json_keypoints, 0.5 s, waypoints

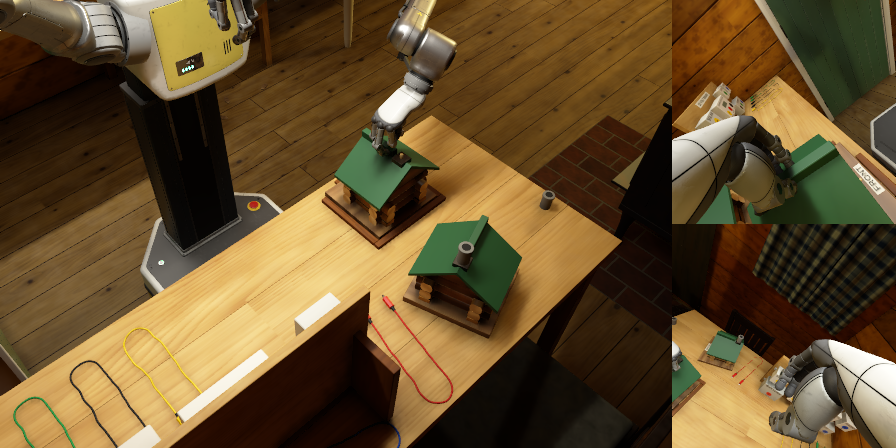R 467 -117 582, 0 0 -100, 100 1 0, 27, tips 15 29 134, 25 72 135, 7 72 135, -11 44 71. L 552 191 186, 4 -3 -100, 1 100 -3, 10, tips 16 -38 134, 26 -63 135, 5 -64 135, -11 -46 60. Base. Camera 1281 -606 1194, -48 42 -77, 66 75 0
{"right": {"points": [466.3, -117.0, 701.7, 443.3, -117.7, 581.6, 490.5, -117.2, 581.8], "thumb": [15.0, 28.9, 133.8], "index": [25.4, 72.3, 135.0], "middle": [6.9, 72.4, 135.3], "ring": [-10.8, 43.9, 71.0]}, "left": {"points": [547.0, 194.7, 306.3, 551.7, 206.3, 186.0, 551.5, 176.5, 186.8], "thumb": [16.5, -37.6, 133.7], "index": [26.3, -63.4, 135.5], "middle": [5.3, -63.7, 134.9], "ring": [-10.9, -46.2, 60.2]}, "base": [0.0, 0.0, 0.000]}

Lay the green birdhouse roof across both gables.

{"right": {"points": [466.4, -117.2, 701.6, 443.3, -117.7, 581.5, 490.6, -117.2, 581.8], "thumb": [14.7, 29.0, 133.8], "index": [25.3, 72.6, 135.0], "ring": [-10.8, 44.2, 70.3]}, "left": {"points": [559.6, 194.9, 297.2, 555.3, 201.1, 177.0, 555.2, 181.1, 177.7], "thumb": [19.5, -71.7, 117.6], "index": [21.7, -44.7, 127.5], "middle": [5.2, -47.1, 126.1], "ring": [-10.8, -45.4, 60.9]}, "base": [0.2, 0.0, 0.000]}
